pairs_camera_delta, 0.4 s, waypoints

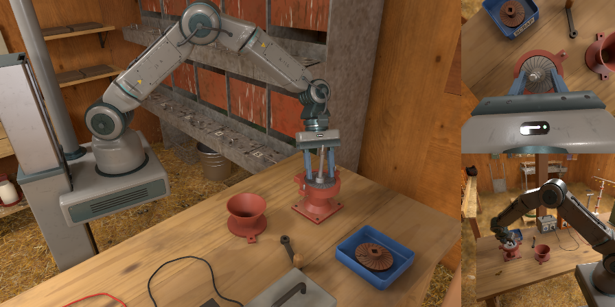R 249 57 916, 9 100 4, -100 9 -3, 50. Base. Camera 638, -6 -87 -50

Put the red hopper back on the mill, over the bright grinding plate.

position x=-6 y=-64 z=-20 rotation rx=+5.4 ry=+3.5 rz=+3.0 grip=-24 | base forward=+0 left=+0 turn_left=+0.0
